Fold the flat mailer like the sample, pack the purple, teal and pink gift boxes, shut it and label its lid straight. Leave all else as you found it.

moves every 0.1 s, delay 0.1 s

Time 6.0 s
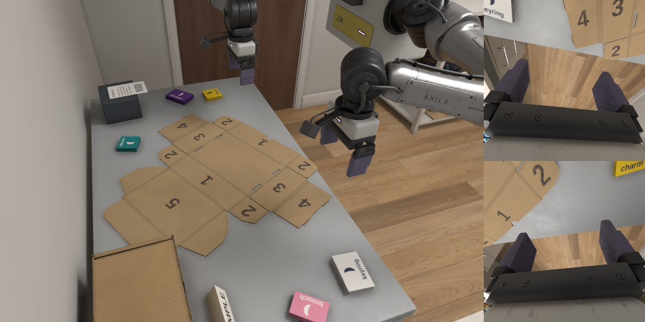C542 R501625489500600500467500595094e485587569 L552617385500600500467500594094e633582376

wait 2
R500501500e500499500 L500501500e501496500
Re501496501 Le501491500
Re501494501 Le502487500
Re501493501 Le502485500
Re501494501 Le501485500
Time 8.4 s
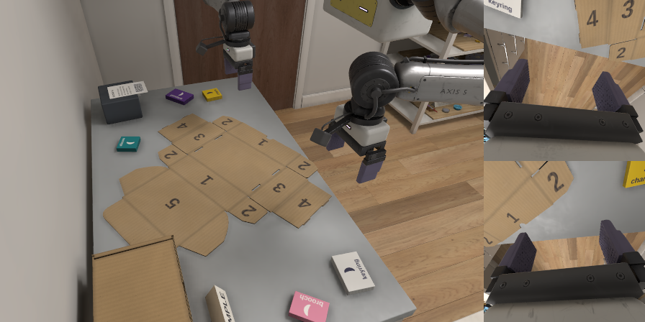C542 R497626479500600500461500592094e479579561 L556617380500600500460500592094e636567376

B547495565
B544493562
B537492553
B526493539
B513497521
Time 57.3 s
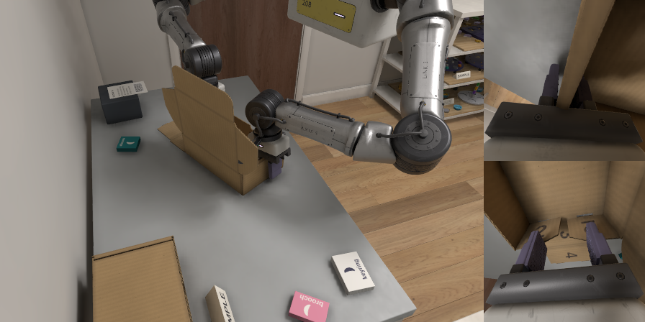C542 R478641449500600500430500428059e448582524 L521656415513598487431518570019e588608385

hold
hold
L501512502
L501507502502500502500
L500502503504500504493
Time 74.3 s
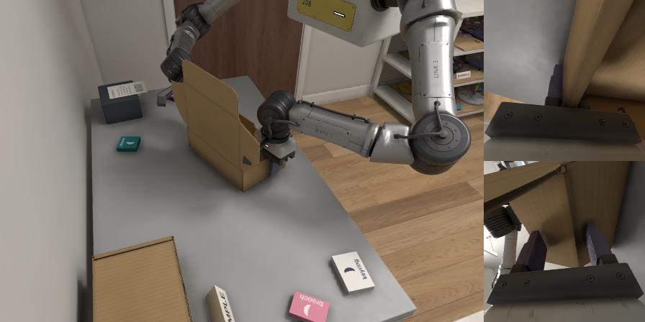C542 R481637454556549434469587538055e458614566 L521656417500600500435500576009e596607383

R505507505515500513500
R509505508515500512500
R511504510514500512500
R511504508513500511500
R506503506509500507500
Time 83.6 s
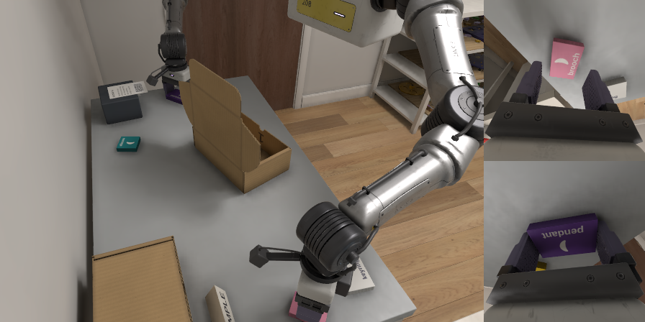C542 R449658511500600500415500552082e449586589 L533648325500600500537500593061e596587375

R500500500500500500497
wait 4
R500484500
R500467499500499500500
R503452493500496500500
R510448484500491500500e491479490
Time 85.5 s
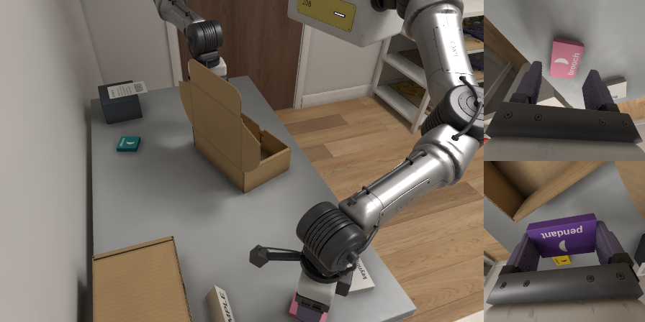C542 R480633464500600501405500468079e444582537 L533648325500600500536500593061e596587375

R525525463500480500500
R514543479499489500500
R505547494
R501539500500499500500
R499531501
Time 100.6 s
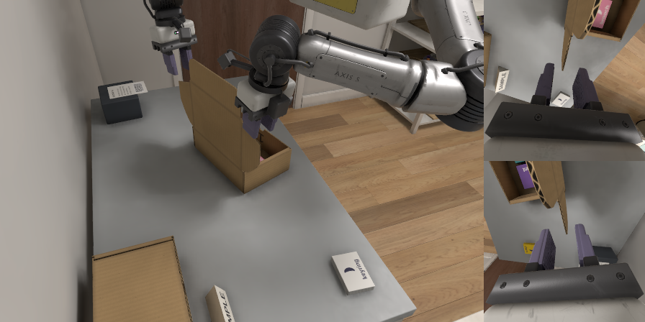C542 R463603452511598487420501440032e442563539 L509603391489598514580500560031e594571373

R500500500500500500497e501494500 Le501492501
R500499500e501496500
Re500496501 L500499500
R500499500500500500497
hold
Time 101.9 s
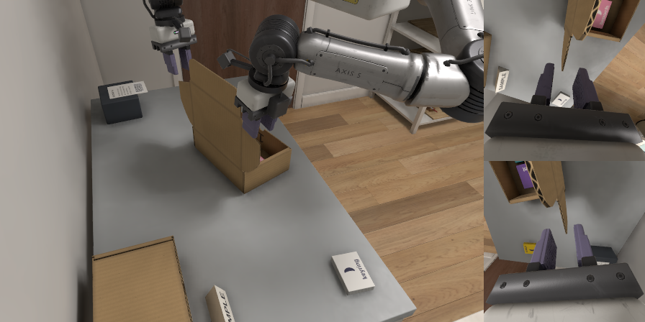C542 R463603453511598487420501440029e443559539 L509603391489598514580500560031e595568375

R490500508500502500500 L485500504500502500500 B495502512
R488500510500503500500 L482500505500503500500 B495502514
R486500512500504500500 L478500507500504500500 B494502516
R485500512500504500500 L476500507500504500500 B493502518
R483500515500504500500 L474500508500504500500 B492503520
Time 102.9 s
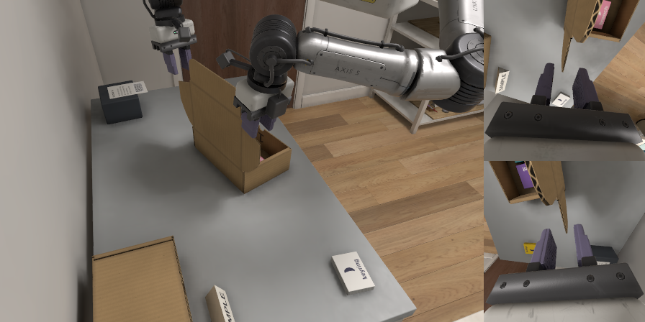C542 R463603453511598486420501440029e445559540 L509603391490598515580499560031e595569384

R480500518500505500500 L469500510499505500500 B491505524
R480500518500504500500 L469500510500505501500 B491505524
R481500517500504500500 L471499510500504501500 B492504523
R481500517500504500500 L472500511500504500500 B492504521
R482500516500504500500e497494518 L473500509500504500500 B493505519
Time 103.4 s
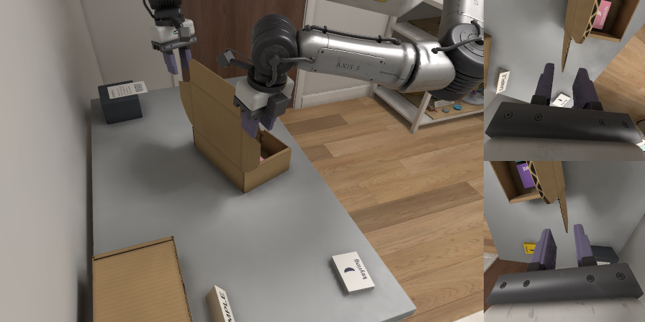C542 R463603453511598486420501440029e446558540 L509603392489598514580500560031e594568391

R484500514500504500500 L476500508500504500500 B493505518
R486500512500504500500 L479500507500503500500 B494504517
R487499512500503500500 L481499508500503500500 B495503515
R489500510500502500500 L484500506 B496502512
R491500507500502501500 L487500504499502500500 B497502510
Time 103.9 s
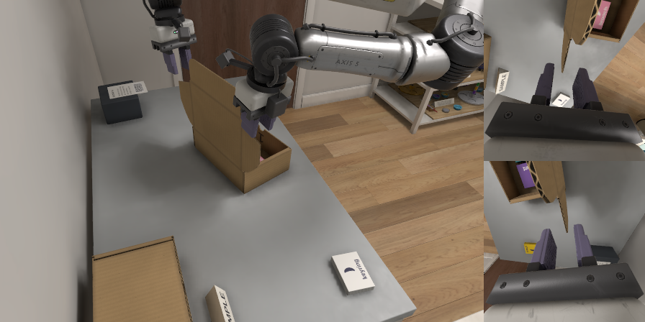C542 R463603453511598486420501440029e448556541 L509603392490598515580499560031e594566398

R494500505 L491500503 B498502507
R497500503500501500500 L495499502 B498501504
R498500502 L497500501
hold
hold
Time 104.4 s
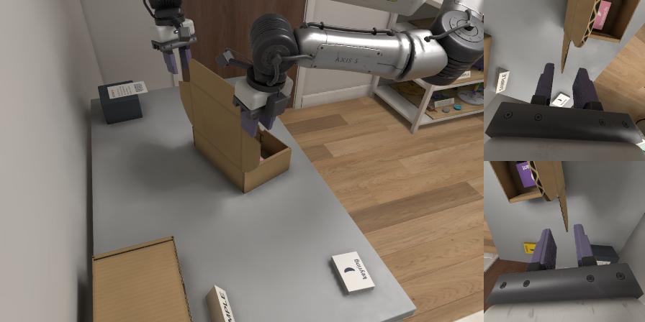C542 R463603454511598486420501440029e448556541 L508603392490598514580500560031e593565401

hold
hold
hold
hold
R501507497 L500506500500499500500
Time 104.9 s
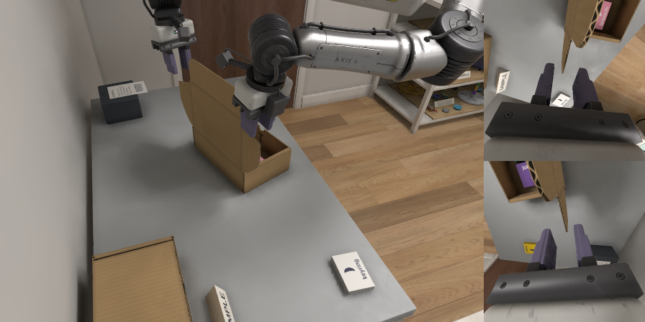C542 R462603453511598486420501440029e448556541 L508603392490598514580500560031e593565401

R502514495500501500500 L500513501500497500500
R503518496 L499518502
R503518497 L498519503
R502517497 L498518503
R502515498 L499515502
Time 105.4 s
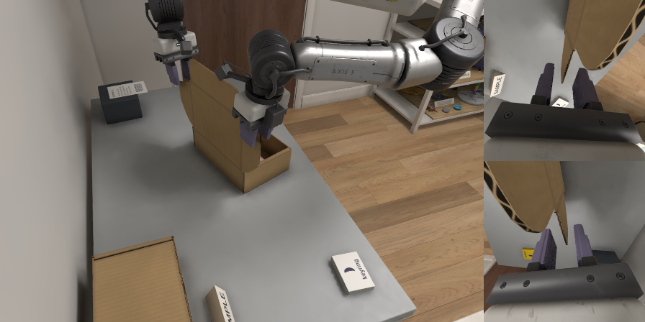C542 R464611451511598486419501441029e449559539 L508611393489598514578500562031e593569402

R501511498 L499511501
R500506499500500500471 L499507501501500500470
R500503500
L500500500500500500500
hold
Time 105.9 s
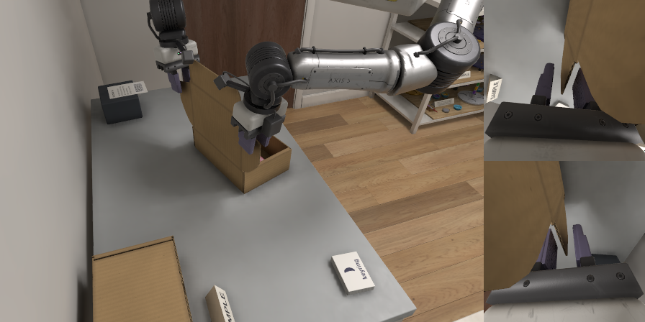C542 R464615451511598486419501441022e450561538 L507615393489598515578499562027e592571403

hold
hold
hold
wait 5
R500500500500501500500 L500500500500499500500
R502500501500506500500 L502500501500494500500
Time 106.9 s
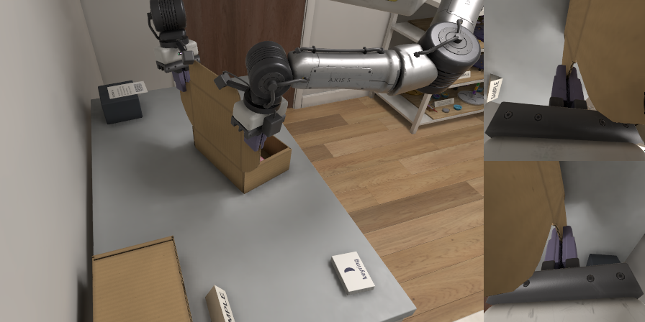C542 R464615451511598486419501441002e450562538 L507615393489598514579500562002e592571403

R505500503500513501500 L504500503500487500500
R508500505499522501500 L506500507499478501500
R510500505499530501500 L508501510499470501500
R514500504498535502500 L509501512499465502500
R516501503497538502500e501503500 L508501513499462503500
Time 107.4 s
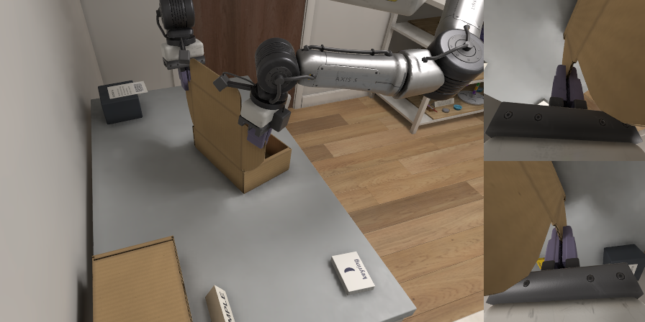C542 R467615453505598483405499468002e449562540 L510615396485598509556501583002e598575401

R516501501497540501500e501503496 L506501515500460503500
R515501499498540500500 L503501515501460502500e505511503
R514501497498540500500 L500501515501461502500e501510505
R514501495497540500500 L499502515501461503500
R514502494496538501500 L498502515501463504500
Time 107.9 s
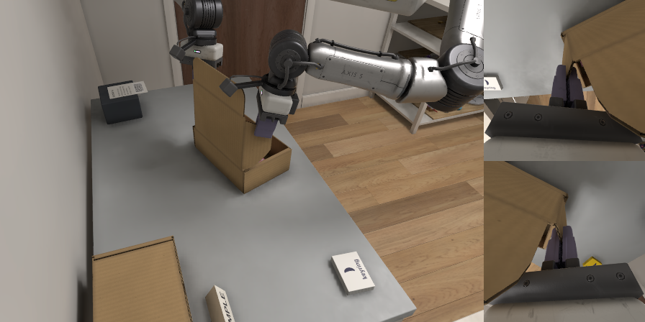C542 R475615453489597481408497539002e450565538 L513615403478597494488503599002e604581402

R513503495495534502500 L498503514500466506500
R513504497492527505500 L501504513498473509500
R513507500490520508500 L504507512496480512500
R513509504489511511500 L508510511493489514500
R513511507489504514500 L510511510490496515500
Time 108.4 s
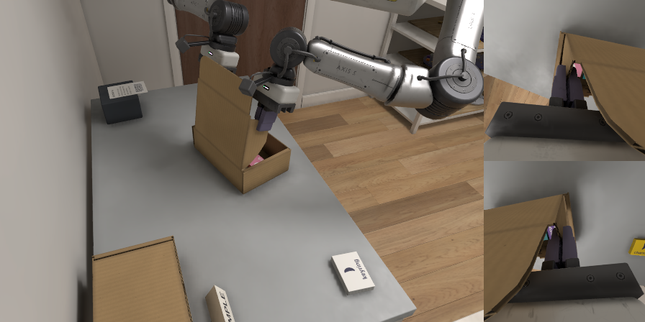C542 R482617451471593479443501582002e454572531 L513617410472593478437499578002e605590407

R512512509489500515500 L511512509489500515500
R511513508489500514500 L511513508489501514500
R509514507490500514500 L510514508490501514500e526515505
R508513506491500513500 L508513507491500513500e522513505
R506509504493499509500 L505509505493500509500e515510505
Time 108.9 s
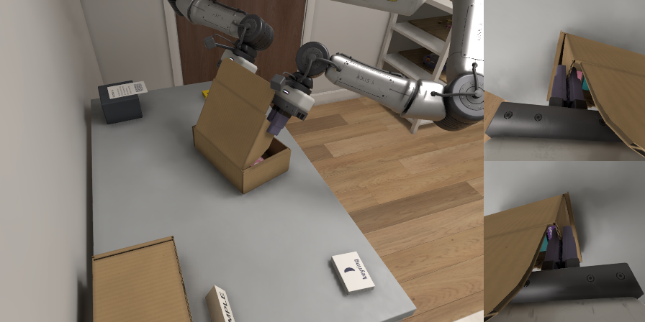C542 R487623455450579464445503584002e457581533 L518623414451578462435497576002e619600409

R504506502496500505500 L503505503496500505500
L500502501
hold
R500500499500499500500
hold
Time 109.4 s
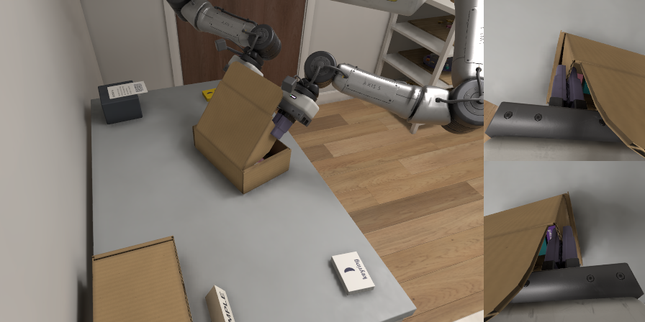C542 R489626457441568457445504584002e459584533 L520626416442568455435496576002e624603411

hold
R500500499500500500514
hold
hold
hold
hold
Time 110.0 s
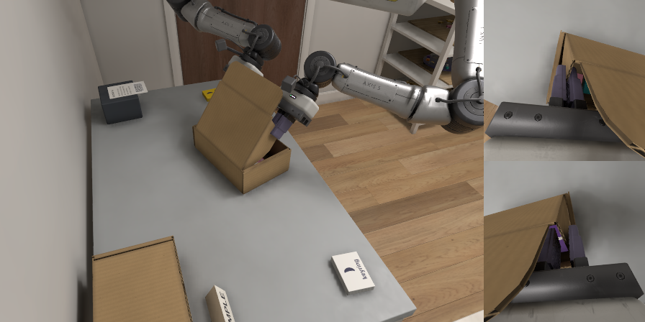C542 R489626456441568457445504583016e459584533 L520626416443569455435496576002e623603411

hold
R501498501
R509489508e498496498
R515480517500500500484
R500481532
R478489543501499500500 L501501500499500501500
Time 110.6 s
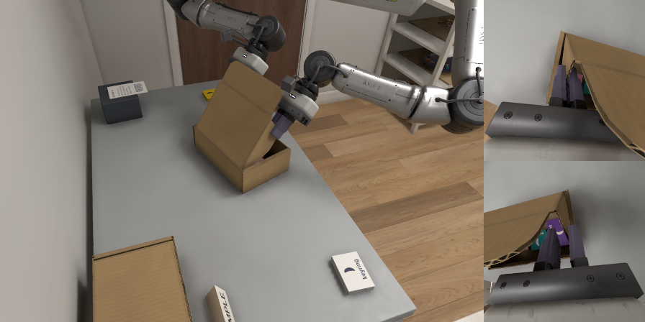C542 R493622460441568457445504583016e458583532 L520626416443569455436496576002e623602411

R464497539505492500500e482467560 L500503502499500502500
R463502524510484501500 L501504502498501504500
R471504503514478501500 L503506501495501506500
R479505489516475501500 L505509501493501507500
R484505481517474501500 L505511502492501508500
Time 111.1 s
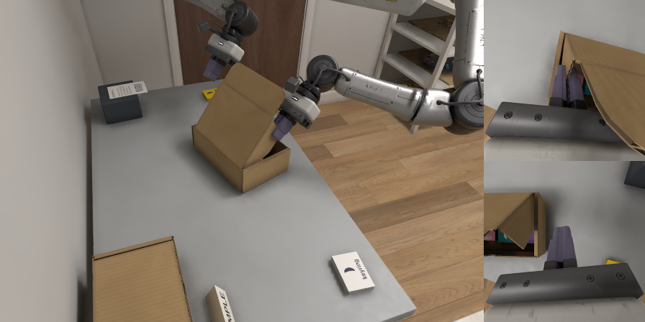C542 R477620473451575455425492566000e451568557 L521628417438562452437496577002e626604412

R486505480517473501500 L504511502492501509500
R487505479517473500500e495483486 L504511502493502508500
R487505480517473501500e495482482 L503510502494502507500
R486505480517473501500e497487480 L502507501495501506500
R486505481517473501500e498488477 L502505500497500504500
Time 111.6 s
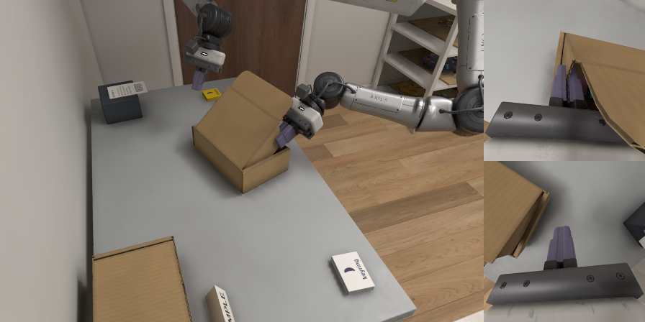C542 R469623463471588461404477518000e448559552 L522633418429545446439498579002e633610416

R487505480517473501500 L501503500499500502500
R487506478517473501500
R489508476517473501500
R493510471517473501500 L501500500500500500500
R503516462515476501500
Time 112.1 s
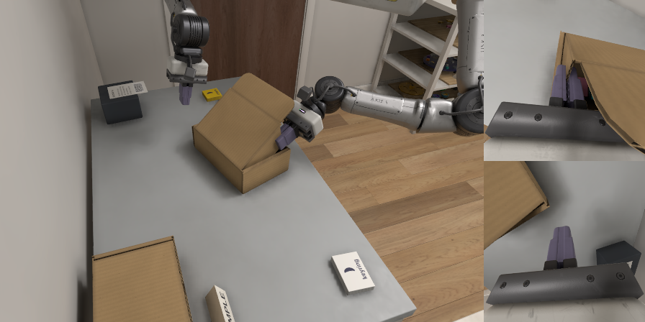C542 R462627451485597480410478463000e448554536 L523634418428542445439499579002e634611418

R513522453512481501500
R524528452507489501500
R531532458e527520448 L500500500
R529534475500499500500
R521531492 L500500500500500500514
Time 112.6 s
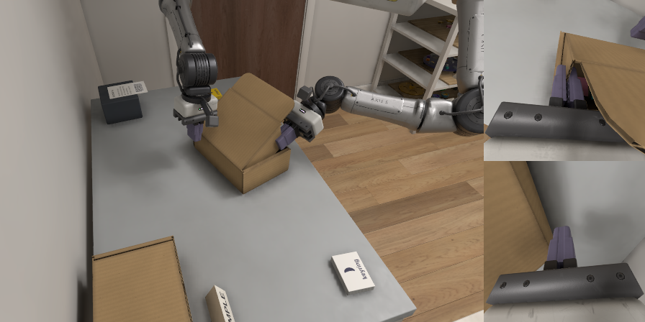C542 R473640428488599492421485441000e459561507 L523634418428542445439499579002e634611418

R510519501499500501500
R503507501498500502500
hold
L501499502
L511494509
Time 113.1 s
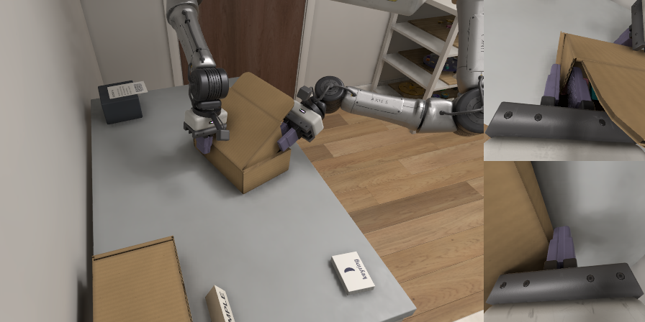C542 R476646427487599490421483441000e462566503 L523634417428542445439499579016e634611418

L523486514500500500484e518498498
L536476507e530490490
L542467499502500499500e535482484
L534458502507500492500e517477479
L519452514511500484500e486478478
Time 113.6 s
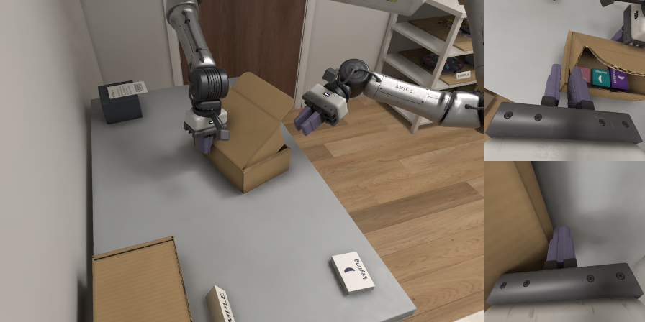C542 R476647427487599490421484441000e462566503 L539622421429545446439498579010e645607414

L499455530513501481500e454486485
L485464542512501482500e431495496
L471480549508501488500e424503511
L463493551504501494500e429508523
L461501549e438509529
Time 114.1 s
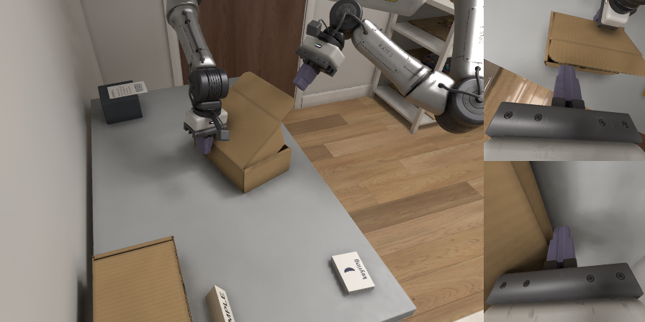C542 R476647427487599490421483441000e462566503 L533605439444571458440500580000e622602410

L463503545e446507530
L471502535e460504525
L480501525e473501518
L490501512
hold
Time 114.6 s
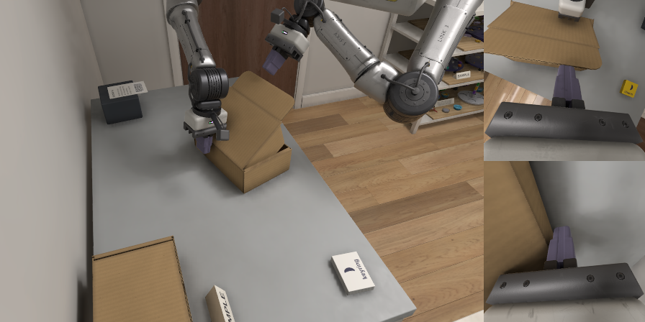C542 R476647427487599490421483441000e462566503 L517606458444572458440500580000e597605423

hold
L501500500
L499501500
L494509495
L489517491
R500500500 L494520495
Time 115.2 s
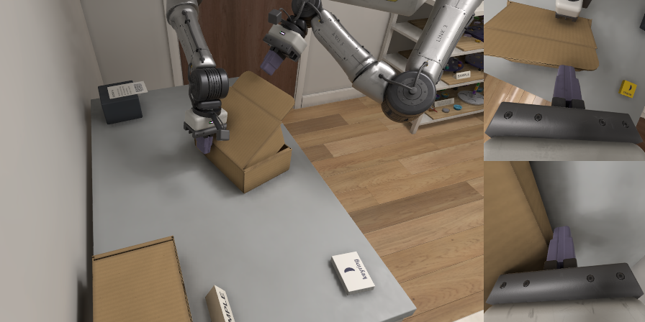C542 R476647427487599490421483441000e462566503 L516607458444572459440500580000e596605424

L502518502
L506521504
L504523503
L501524500e509505501
L498524497
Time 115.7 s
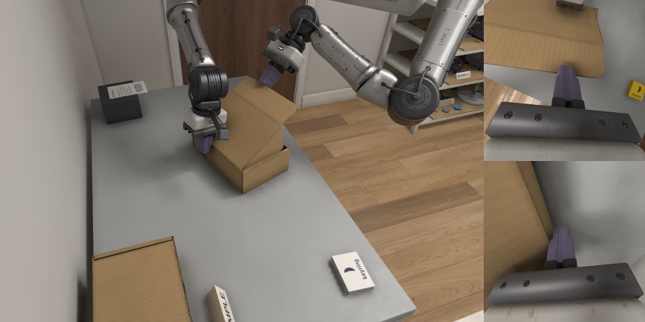C542 R476646427486599490421483441000e462566503 L517617458444572459440500580000e601609426

L494524494
L491524492
L490521491
L491518491
L491515492501500499500
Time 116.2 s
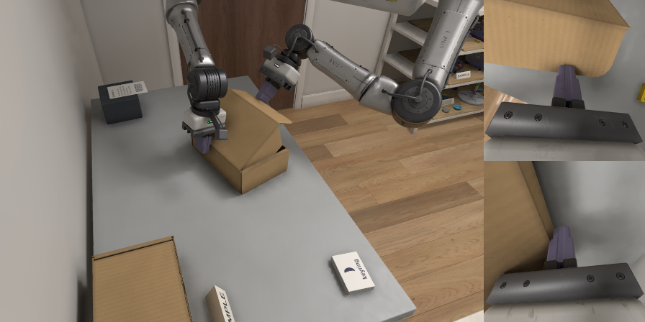C542 R475646427486599490421483441000e462566503 L515627457444572459440500580000e604611427

R502502501499500502500 L491513492502500497500
R502502501498500502500 L490510492504500494500
R502502501498500503500 L490508492505499493500
R501502501496500505500 L493507494506499493500e490494499
R501501500494500508500 L497508497506500493500
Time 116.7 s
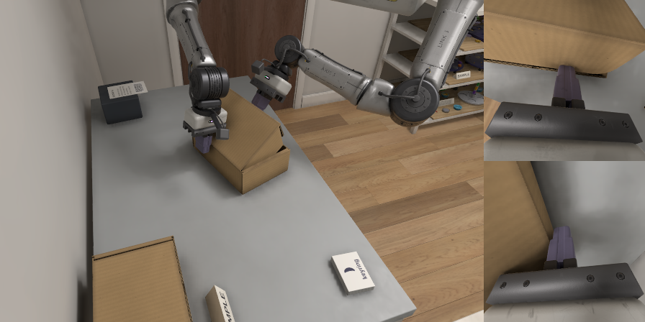C542 R476646427485598489421481441000e462566503 L510634453449577462440500580000e602611428

R500501500492500510500 L500508500505500493500
R500500500491500511500 L503509503504500494500
R500501500492500511500 L504508504503500496500
R500501500493500510500 L504508503502500497500
R501502500495500507500
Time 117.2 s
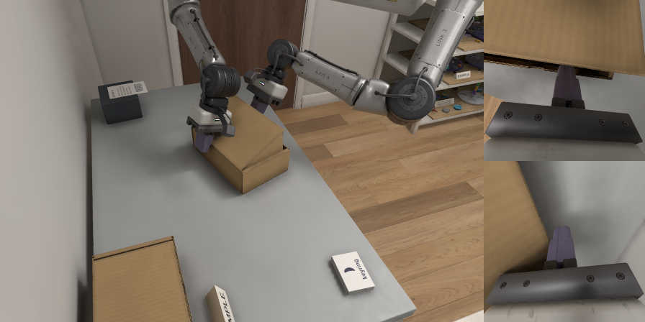C542 R475645426470593478426463445000e461565504 L509638453458585469440500580000e600610428

R501502501
L500500500
hold
L503499501
R501503501499500501500 L514495505
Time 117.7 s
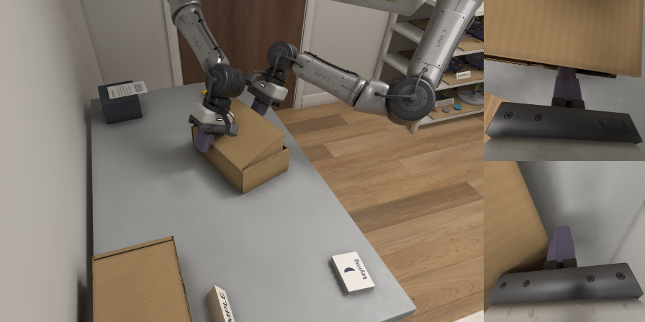C542 R475644426464589473429455447000e461566505 L510640453460587470440500580000e600610429

R501503501498500502500 L527490505
R500505500498500503500 L533481487
R499507500 L532474465500502499500e530486468
R498509499e502502497 L525475456500511496500e528475461
R498511499 L516482461499521492500
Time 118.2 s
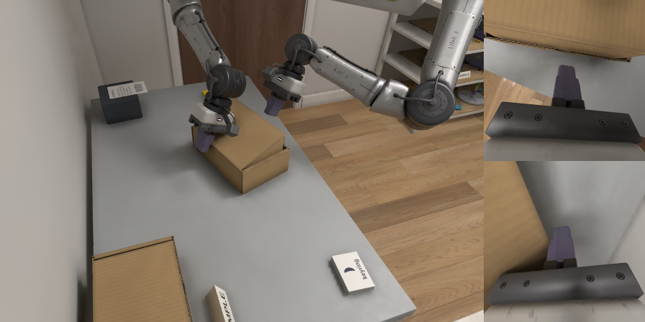C542 R475644426462588472429453447000e461566505 L521634450460587470440500580000e610609421

R498510499 L508490472498527489500
R498510499 L504495481498529489500
R497509500 L501499486499530489500
R498509500 L500500487499530488500
L499501488498530488500
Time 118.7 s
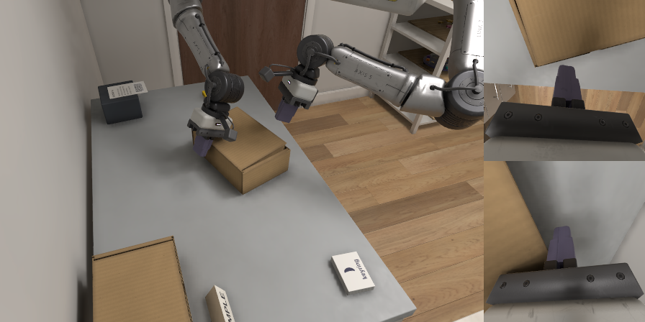C542 R474647425462588472429453447000e462567504 L527627434464592484479509597000e617595406

L499502489498530489500
R499505501 L499503490499530489500
L498503491499530489500
L497502491498530489500
L498503491498530488500
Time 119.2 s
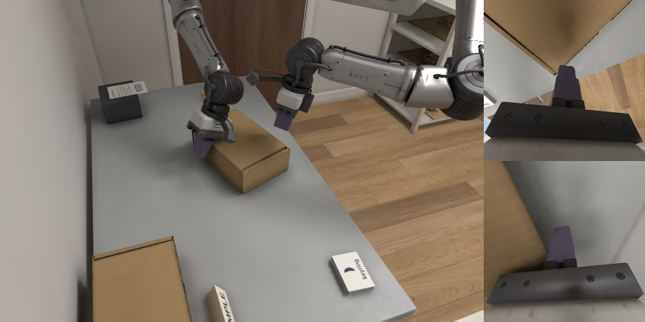C542 R473648425462588472429453447000e463567503 L526628427482598498541509591000e612584401

L498503491498530488500
L498503492498528490500
L498501494499518494500
hold
L501500500
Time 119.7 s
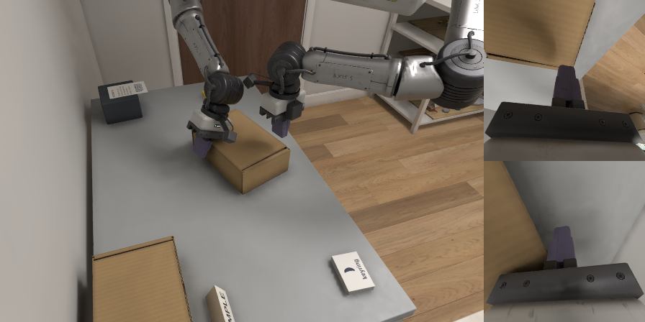C542 R473648425462588472429453447000e463567503 L525630423499600500580500561000e603578400

hold
hold
hold
R493489507499500501526 L492508508
R487475514498501499500 L486515514500501500500
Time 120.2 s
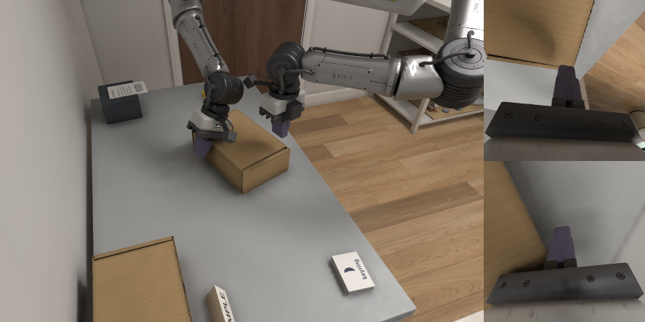C542 R473648425463588472429453447000e463567503 L525630423500600500580500560000e603577400

R479470527496505491500 L487521513
R476474536494509482500 L495522505
R478484540493512476500e477488560 L500521500
R481493540493513473500e483491559 L501517500e499504503
R482496540492514472500 L500510500
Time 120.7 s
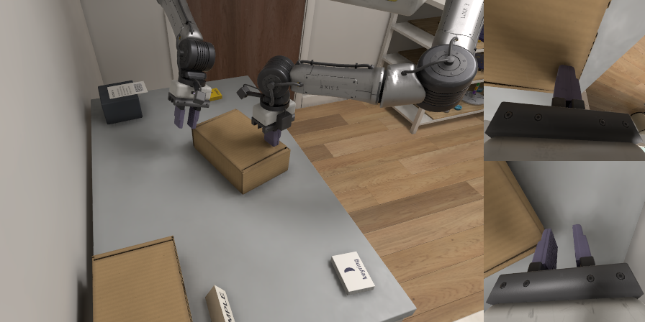C542 R463636442483593468412471462026e452560525 L521640427500600500580500559000e599583405

R481496539492514471500 L500501499
R482497540493513471500 L500487498
R482496539492513472500 L499473493
R481496538492514472500 L493468475
R481495538492514472500 L489474460
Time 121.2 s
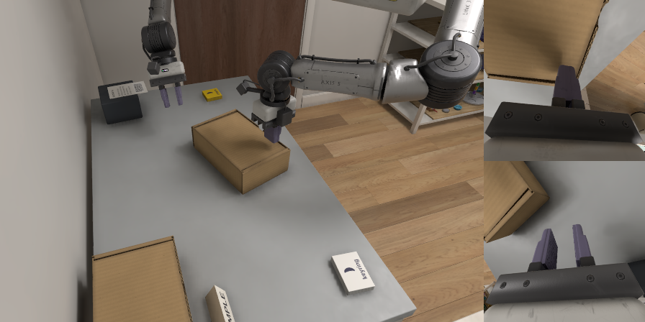C542 R454634461518588455402512484026e449559555 L520636425500600500580500559000e599580404

R481494538492514472500 L490483460
R481494538492513472500 L493490470
R481494539492513472500 L496496484
R481493537492513472500
R483494531493512476500
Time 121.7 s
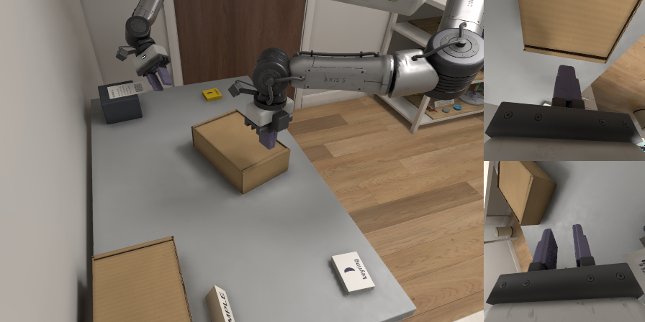C542 R442631483545560434422562504026e453561575 L516627409500600500580500559000e597573401

R486495525494510481500e505507512
R488495521495508483500e508512513
R488496521496507484500e510519513 L500500500
R488497521496507484500e513522514
R488497520496507485500e514523513
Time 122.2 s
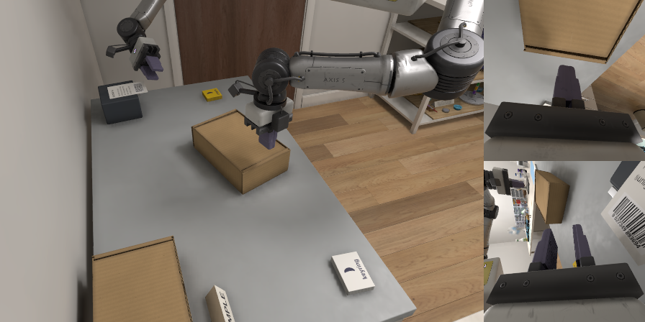C542 R435628497550537422449585508026e457566584 L516628409500600500580500559000e597574401

R488496520496508485500e514523512
R485496525494509481500e517527511
R480497531493511477500e521534509
R477509530493512477500e522543497
R476525522494511479500e519550477
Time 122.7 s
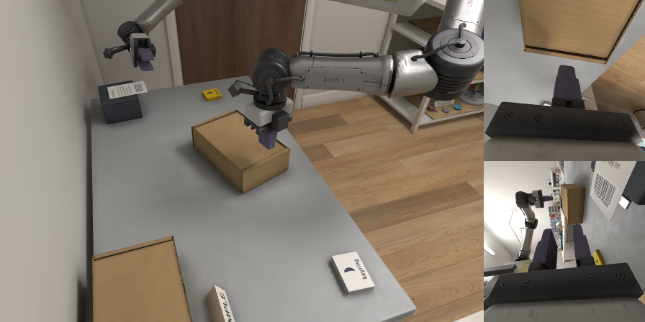C542 R426626511544512411482598505026e466580590 L516628409500600500580500559000e597574401

R483533508496507485500e513544464
R492530496498503493500e506531461
R496519493e501516472
R498508495
hold
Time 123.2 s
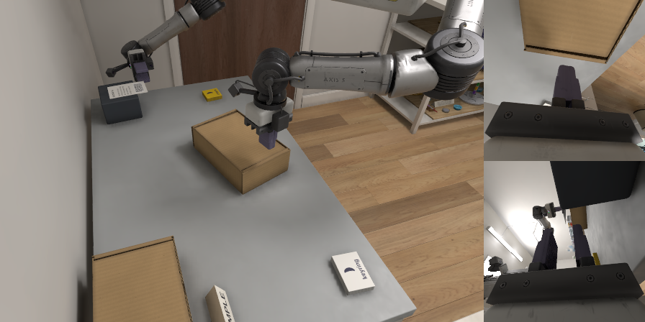C542 R420640514537500407500600500026e471599575 L516627409500600500580500559000e597573401

R500500499500500500500
hold
hold
hold
hold
R499499500 L499500500
